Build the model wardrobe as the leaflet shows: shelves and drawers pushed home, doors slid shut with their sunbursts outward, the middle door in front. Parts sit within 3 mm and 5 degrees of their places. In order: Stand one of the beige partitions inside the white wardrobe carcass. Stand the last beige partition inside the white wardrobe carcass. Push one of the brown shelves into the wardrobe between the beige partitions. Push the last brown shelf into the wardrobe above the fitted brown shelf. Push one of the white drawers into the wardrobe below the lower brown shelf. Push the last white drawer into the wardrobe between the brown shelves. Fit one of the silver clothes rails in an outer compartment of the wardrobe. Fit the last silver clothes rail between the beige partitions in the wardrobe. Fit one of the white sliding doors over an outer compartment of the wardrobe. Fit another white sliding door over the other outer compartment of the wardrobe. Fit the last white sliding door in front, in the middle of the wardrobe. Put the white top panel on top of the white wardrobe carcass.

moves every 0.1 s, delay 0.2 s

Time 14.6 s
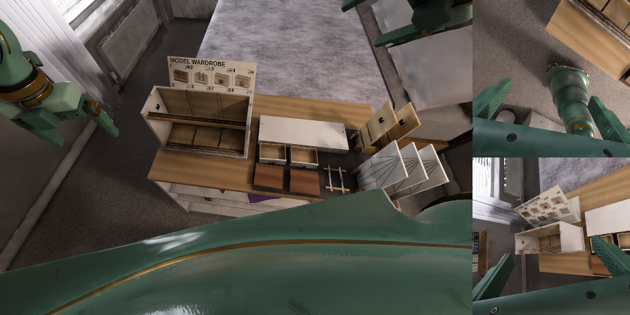C561 R561547347456569558585553502110e633541271 L415588310500600499598500520110e369538255 E488561

R500521500e499524502 L500521500e499520501
R500518500e499521502 L500519500e499517501
R500518499e499521502 L500518499e499516501
R500519499e499522502 L500518499e499517501
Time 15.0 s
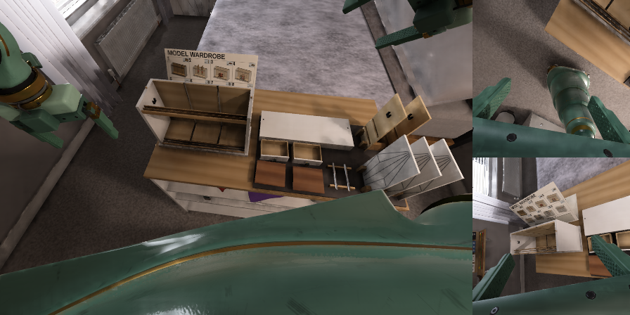C561 R561547346456569558585553502110e633542270 L415589308500600499598500520110e368538254 E488561

R500518500e499521502 L500517500e499517501
R500516500e500518502 L500516500e499514501
R500513499e500516502 L500514500e498514501
R500509499e500512502 L500509499e499511501
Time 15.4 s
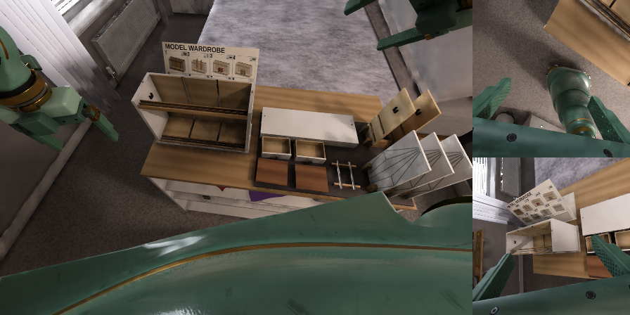C561 R562547345456569558585553502110e633544270 L415589307500600499598500520110e368537253 E488561

Re501506500 L500504499
hold
hold
hold
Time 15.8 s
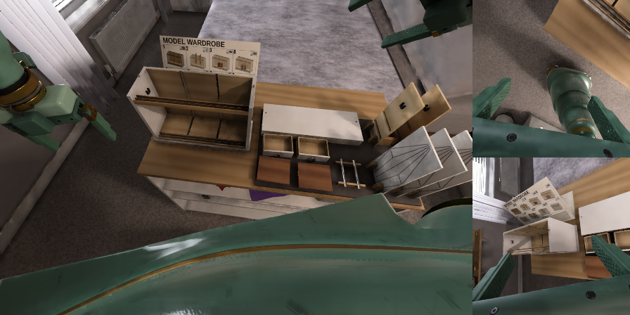C561 R562545343456568558585553502110e633543269 L416586306500600499598500520110e368535252 E488561

hold
E496498
R500500499 E476488
E445473
E415458
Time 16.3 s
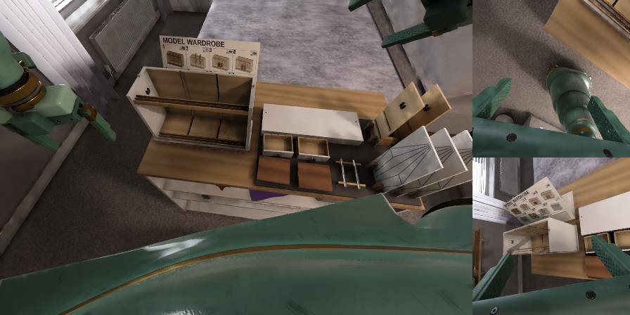C561 R562545343455569558585553502110e633543269 L415587305500600499598500520110e368535252 E488561

E399451
E404453
E430466
hold
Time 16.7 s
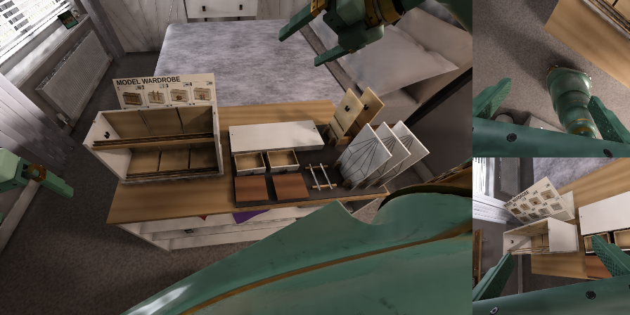C553 R528547354441569542580553526110e617545304 L398589276500600499588500547110e368538211 E471553

hold
hold
hold
hold
